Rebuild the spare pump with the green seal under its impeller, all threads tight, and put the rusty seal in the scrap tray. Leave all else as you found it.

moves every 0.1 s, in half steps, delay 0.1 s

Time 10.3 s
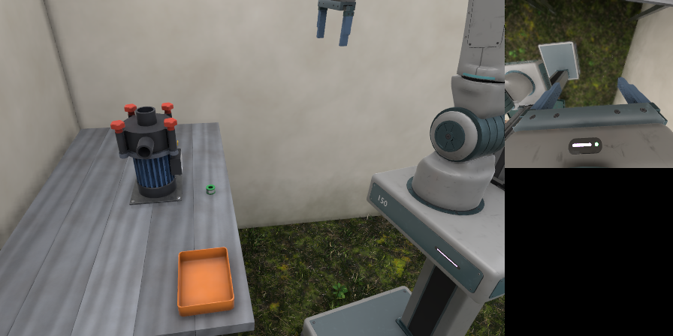C531 R556542494500600500466500594110e607477423

hold
B500500497
B500500490
B500500478
R501500502 B500500465
B500500454
B500500445
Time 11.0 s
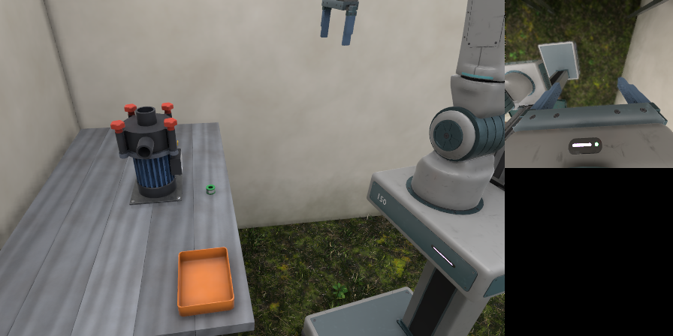C531 R561542499500600500472500596110e608477425

B500500437
B500500430
R503500500 B500500423
B500500418
B500500415
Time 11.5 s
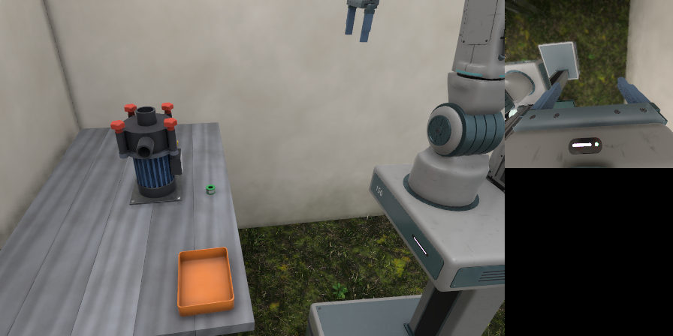C531 R583542513500600500496500600110e611477430

B500500413
B500500413
B500500414
B500500417
B500500422
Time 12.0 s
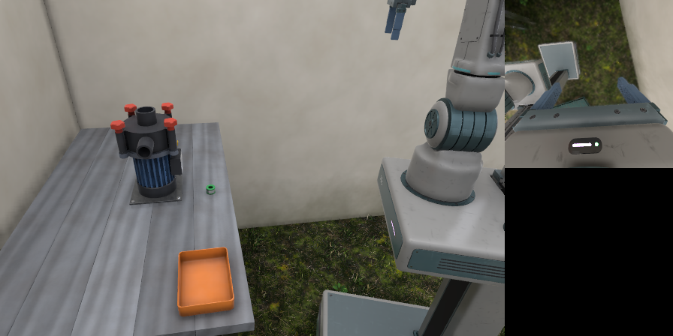C531 R614542522500600500525500597110e617477435

B500500428
B500500435
B500500443
B500500453
R498500501 B500500464
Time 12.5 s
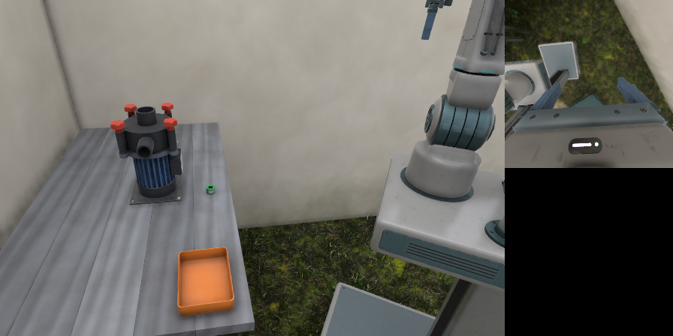C531 R639542523500600500547500588110e621477437

B500500475
B500500486
R498500500 B503500497
B511500506
B524500514
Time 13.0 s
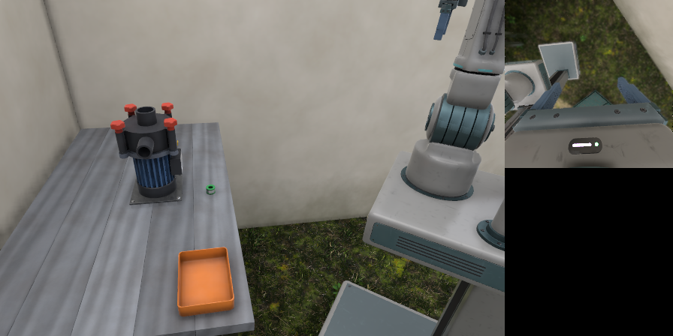C531 R645542522500600500552500585110e621477439

B538501521
B549501527
R496500501 B558502532
B564502534
B568502536
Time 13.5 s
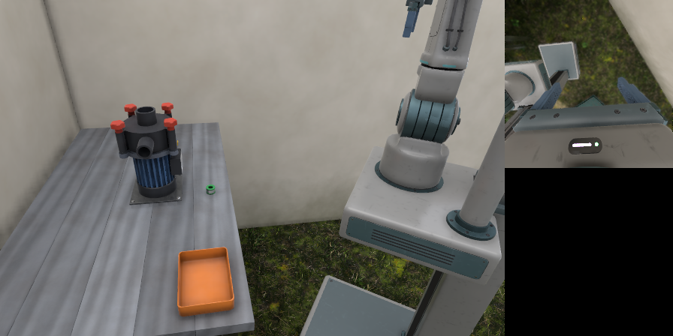C531 R617542534500600500545500589110e597477450

B569502535
B568502535
B564502534
B556502529
B547501524
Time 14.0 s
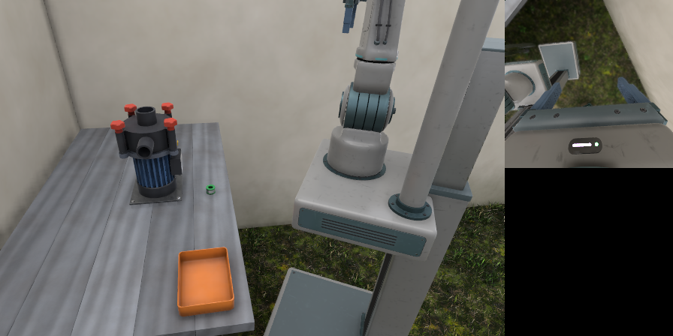C531 R572542548500600500534500594110e564477461

B536501517
B523501511
B510500505
hold
hold
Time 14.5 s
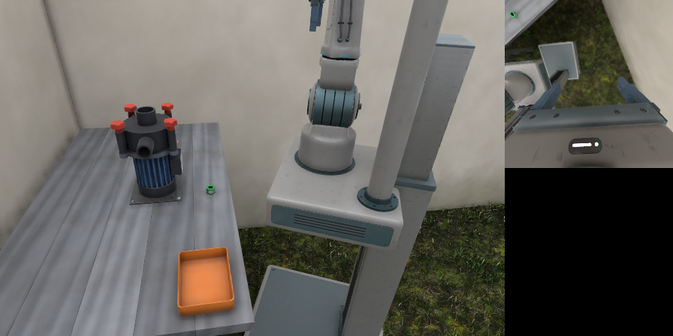C531 R554542551500600500529500596110e553477464

hold
hold
hold
hold
E508502
E530507
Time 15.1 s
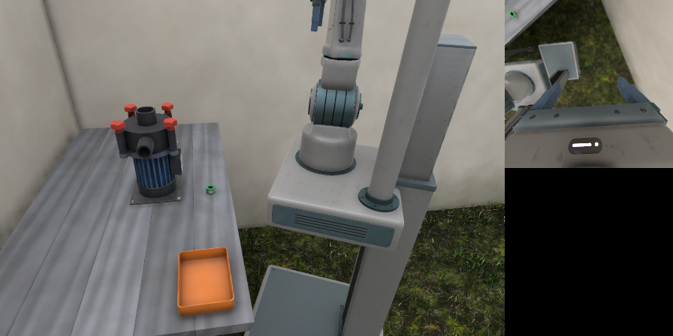C531 R555542551500600500530500596110e554477464

E563515
E599523
E627530
E641533
E639533
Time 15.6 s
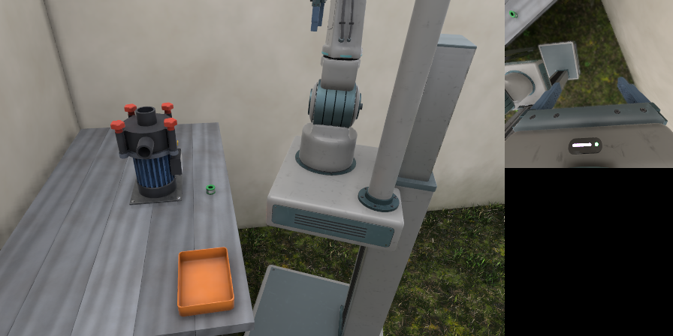C531 R555542551500600500530500596110e554477464

E621528
E590521
hold
hold
hold
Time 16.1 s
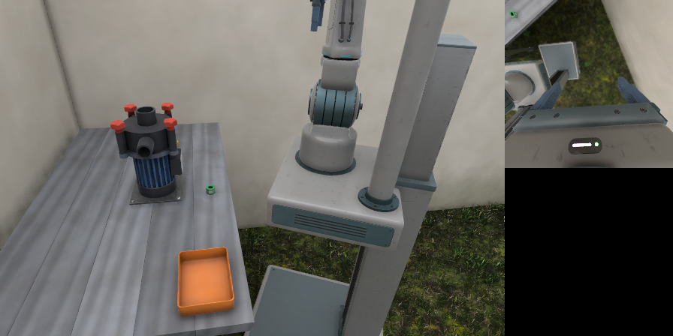C531 R555542551500600500530500596110e554477464

hold
hold
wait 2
R479504490500514500497
R456506479500530500492
R428510465500548500500
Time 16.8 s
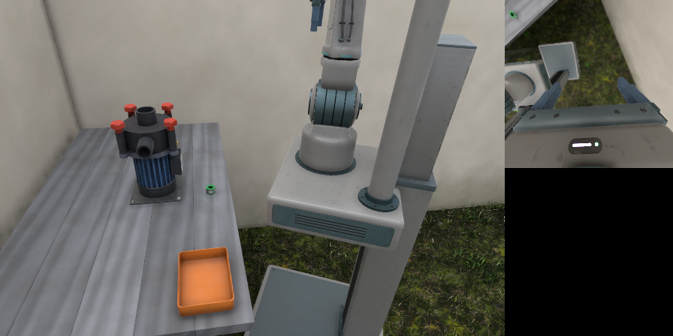C531 R553543550500600500535500594102e553477462

R410514457500562500494
R394520449500574500500
R383520445500580500494
R380520442500584500500
R380522442500584500494
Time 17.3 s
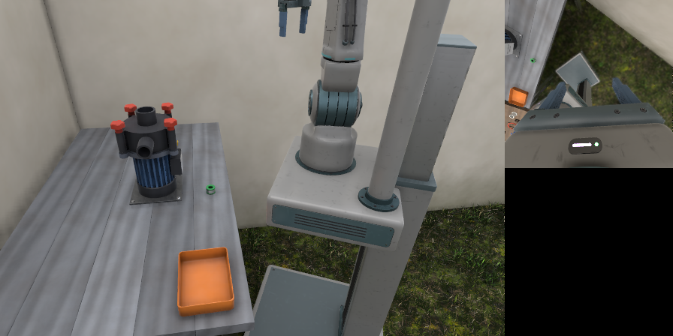C531 R528547539500600501581499558090e549476454

R380524444500584500500
R378524444500584502495
R380524444499584502500
R380524444499584502494
R380526444500584500500
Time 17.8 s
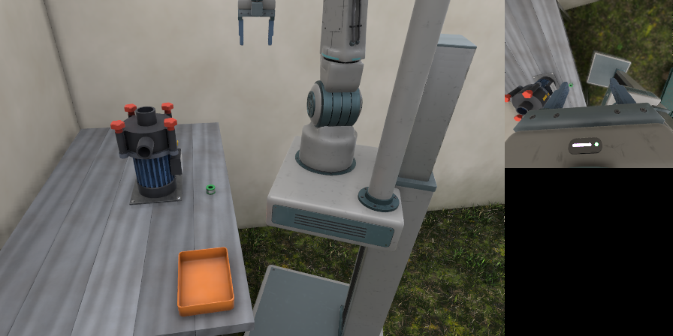C531 R498553524501600500599499490073e546476455

R380528444500582500495
R380530444500582502500
R380530444500582502495e466512557
R380532444500582502500e455518564
R383534445500580502495
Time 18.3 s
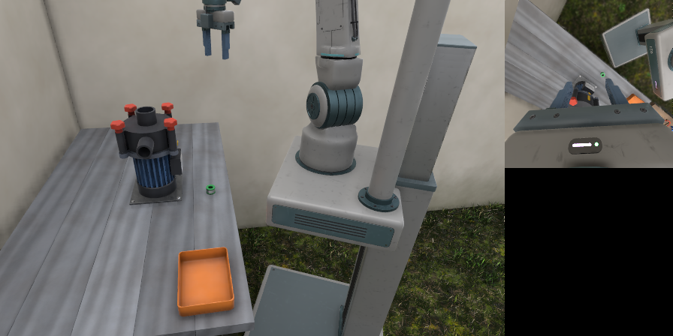C531 R467560510501600500569499427063e538479468

R383538445500578502500
R385540445500576500497
R392544449500572500500
R403544455500564500500
R424538464500550502500e428526490
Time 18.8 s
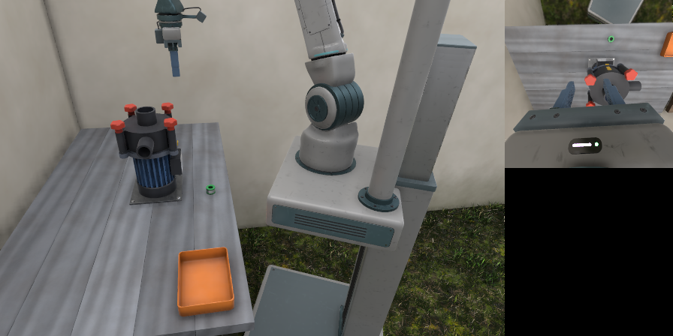C531 R439571496501600500511500401055e518487478

R443532474500536502500e434514454
R459526481500526502500e443508433
R470522484500518502500e453508441
R479516490500512500500e470508460
hold
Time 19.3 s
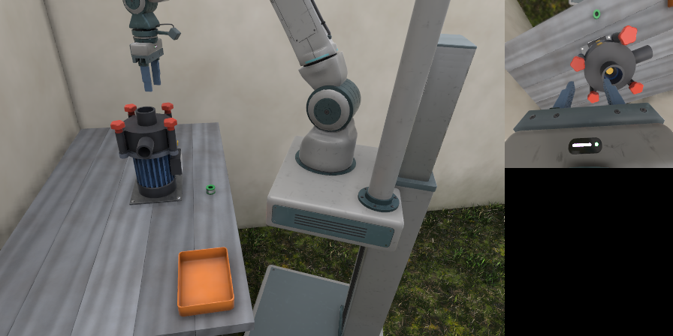C531 R426578490500600499484500401055e505491466

hold
hold
hold
hold
R510490506
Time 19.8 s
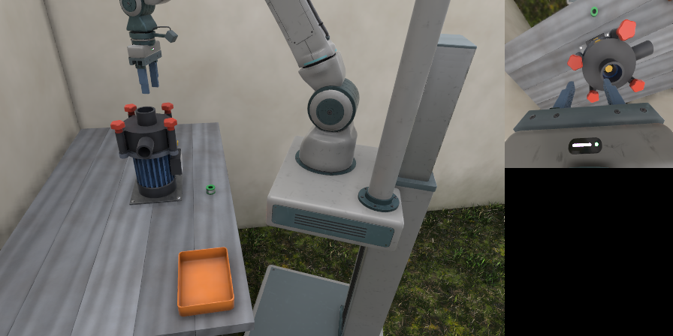C531 R426578490500600499483499401055e504491466

R524486515
R541502525
R548528530500502500500
R536554524
R521566512
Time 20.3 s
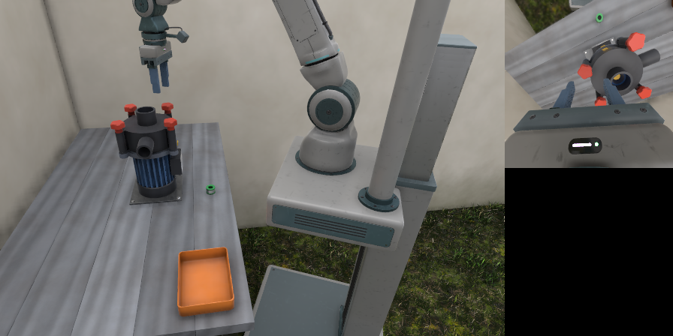C531 R434582496500600499482499402055e509488466

R507566504
R502556501
R500544500
R502536500
R500520500
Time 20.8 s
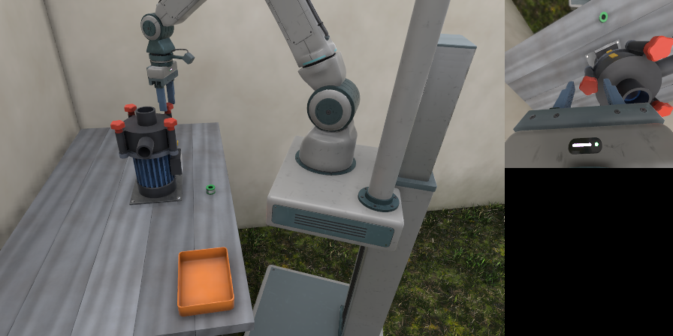C531 R435596496501600499482500402055e504491468

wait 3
R500500500
hold
hold
R498500500
R496500501500500500472
hold
hold
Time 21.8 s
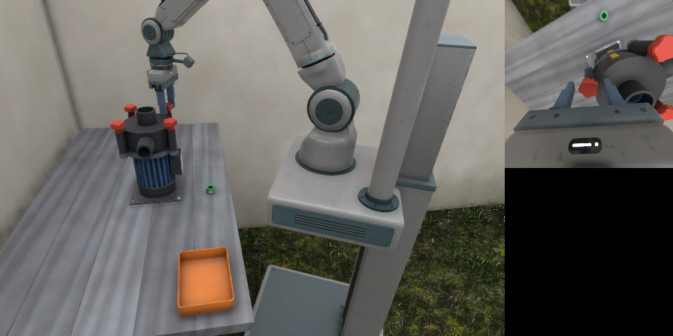C531 R434596496500600499482500402037e504492469

hold
R500500500500492502500
R500500500500452502500
R500500500500406500500
R500500500500380500500
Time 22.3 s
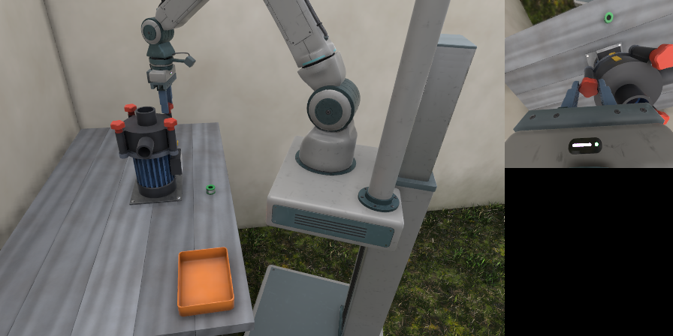C531 R434596496500600500513500401036e504492470

R500500500500376500500
R500498500500374500500
R500498500500374500500
R500498500500374500500
R500498500498374500500e512506534
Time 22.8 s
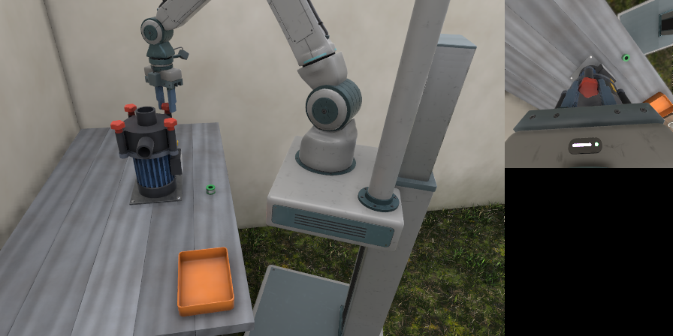C531 R435596496500600500594500466036e507492476

R500498500498374500500
R500498500498374500500
R500498500498374500500
R500498500498374500500e513510538
R500498500498374500500
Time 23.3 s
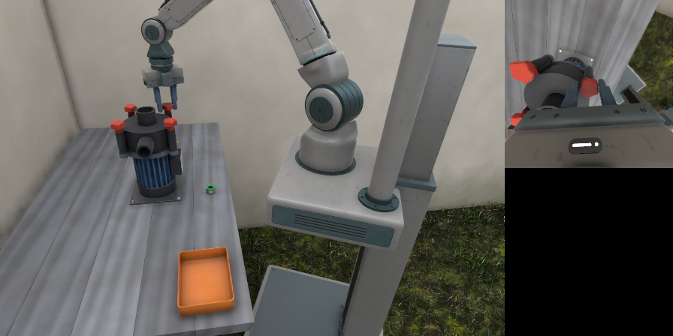C531 R435596496500600500574499568036e510494484

R498498500499374502500
R498498500499376502500
R498498499499376502500e514516542
R498498499499374502500
R498496499499374502500
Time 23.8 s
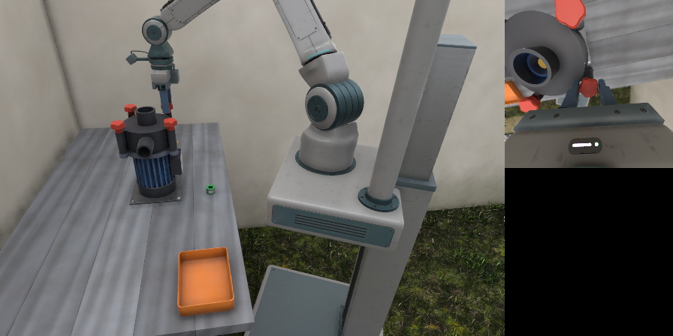C531 R435597496500600501474499597036e513498494

R498496499498374500500
R498496500498374500500e513526546
R498496500498374500500
R498496500498374500500
R498496499498374500500e511534547
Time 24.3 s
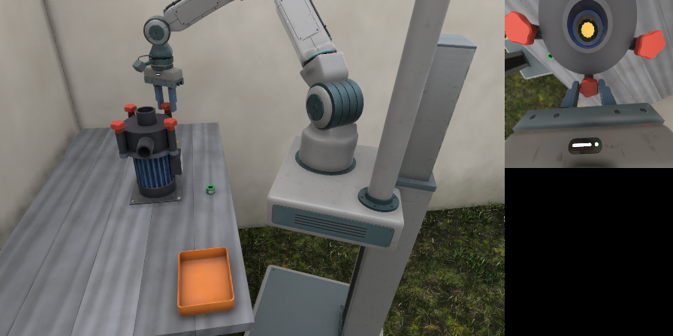C531 R435597496500600501402500521036e515504504

R498496499498374500500
R498496500498374500500
R498496500500374500500e506542544
R498494500500376500500
R498494500500376502500
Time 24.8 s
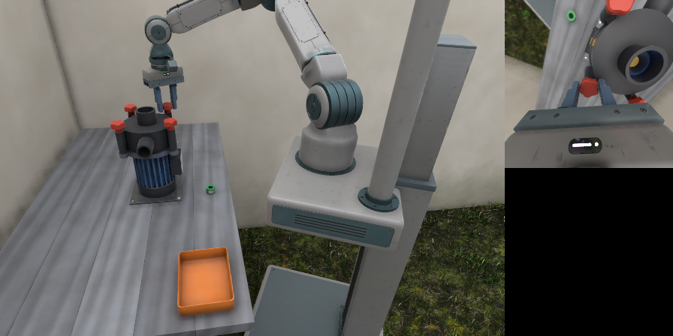C531 R435597496500600500436500423036e517514515

R498494500500374502500
R498494500500382502500e501542533
R498494500500422502500
hold
R498494500500494500500
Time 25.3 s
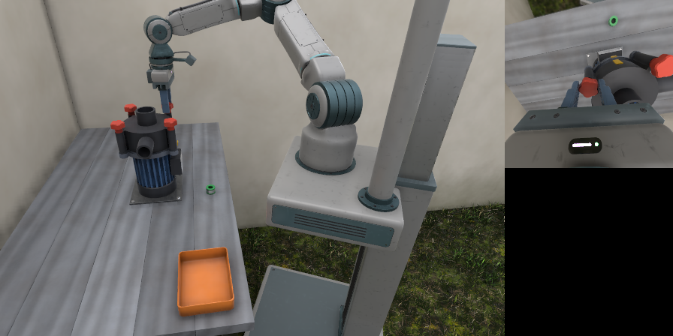C531 R435597496500600500508500400036e517521521

hold
hold
R500500500
hold
hold
hold
R500500500500500500500
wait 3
R500500500500500500511
hold
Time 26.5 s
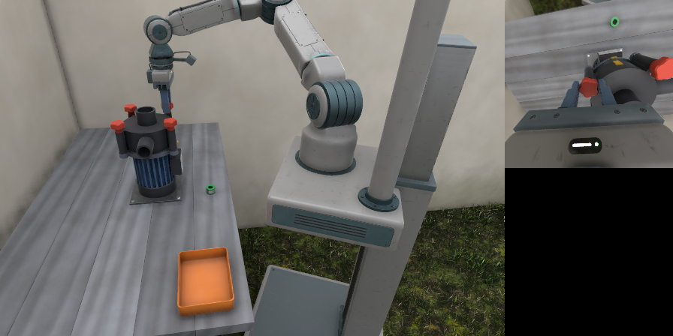C531 R435597496500600500509500400046e517521521

hold
hold
R500500500500512500500
R500498500498556500500
R500496500498598500500
R500496498500622500500e499458467
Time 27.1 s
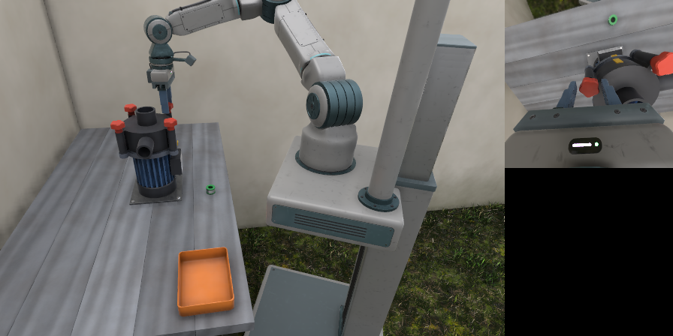C531 R435597496500600500485500401047e518518519

R500498498500626500500
R500500500500628498500
R502500500500626498500
R500500500500626500500e495464460
R500500500500626500500
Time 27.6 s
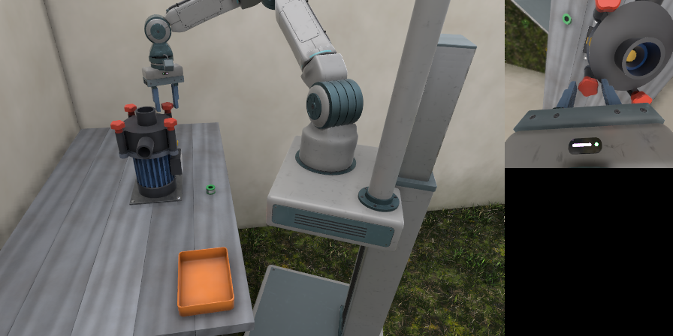C531 R435596496500600500405500467047e516507509

R500500502500628500500
R500500500500626500500
R501500498500626498500e491474461
R502500500500626498500
R500500500500626500500
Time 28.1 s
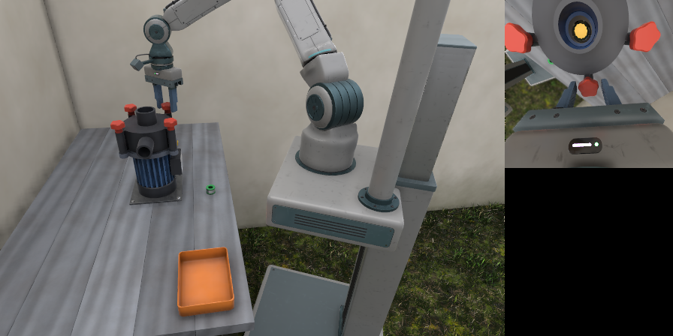C531 R435596496500600500428500570047e514500498

R500500500500626500500
R500500500500626500500e489482463
R500500502500626498500
R500500500500626500500
R500500498500626500500
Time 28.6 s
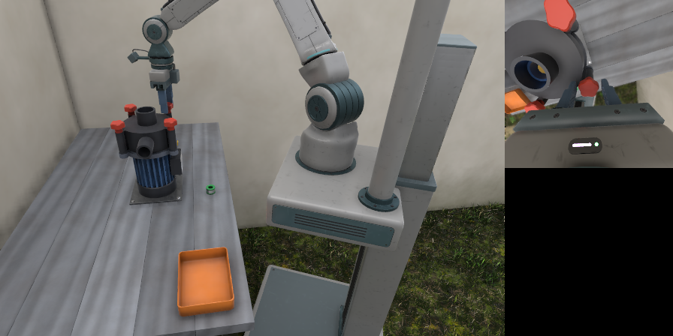C531 R435596496500600500529500596047e511495488

R500500498500626500500e490490467
R500500500500628500500
R500500502500628498500
R502500500500626498500
R500500500500626500500
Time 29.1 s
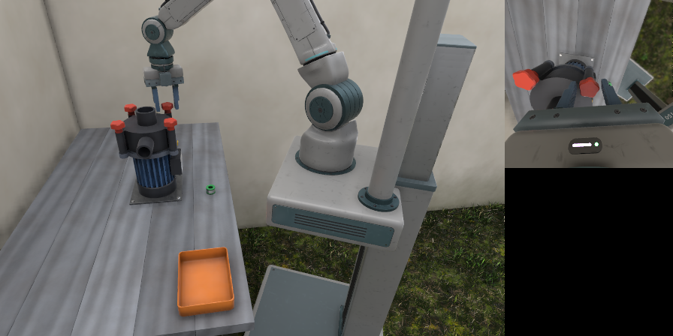C531 R435596496500600500599500517047e508493479

R500500500502626500500e492494473
R500500500502626500500
R500500500500626500500
R500500500500626500500
R500500500500616500500
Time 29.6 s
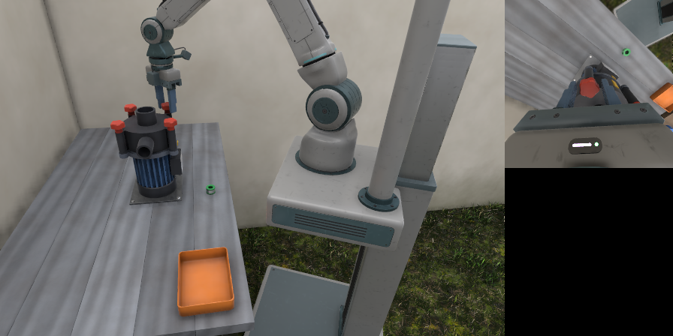C531 R434596496500600500560500420047e505492472

R500500500500574500500
R500500502500528500480
hold
hold
hold
